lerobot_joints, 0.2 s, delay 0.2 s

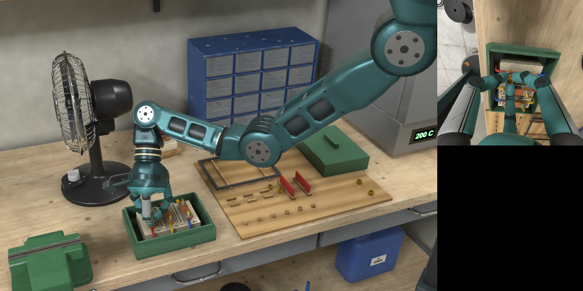R joints -16 36 63 40 -108 83, 517 191 79, 0 -1 -100, 54 -84 0, 10, tips 0 -13 152, 11 6 152, -12 7 152. Torso joints 824. Base. Camera -111 836 833, 48 -70 -53, -82 -57 2
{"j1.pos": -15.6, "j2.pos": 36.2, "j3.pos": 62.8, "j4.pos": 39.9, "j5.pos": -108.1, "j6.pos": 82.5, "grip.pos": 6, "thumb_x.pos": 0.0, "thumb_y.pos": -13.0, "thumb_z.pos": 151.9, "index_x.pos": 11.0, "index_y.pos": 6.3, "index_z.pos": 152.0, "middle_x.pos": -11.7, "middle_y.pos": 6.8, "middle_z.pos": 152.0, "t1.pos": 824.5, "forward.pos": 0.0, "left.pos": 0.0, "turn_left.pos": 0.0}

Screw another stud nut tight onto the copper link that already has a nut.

{"j1.pos": -15.2, "j2.pos": 32.6, "j3.pos": 69.2, "j4.pos": 40.8, "j5.pos": -102.1, "j6.pos": 93.5, "grip.pos": 0, "thumb_x.pos": 0.0, "thumb_y.pos": 0.0, "thumb_z.pos": 146.0, "index_x.pos": -3.0, "index_y.pos": -3.7, "index_z.pos": 142.9, "middle_x.pos": 3.2, "middle_y.pos": -3.2, "middle_z.pos": 143.0, "t1.pos": 824.4, "forward.pos": 0.2, "left.pos": 0.0, "turn_left.pos": 0.0}
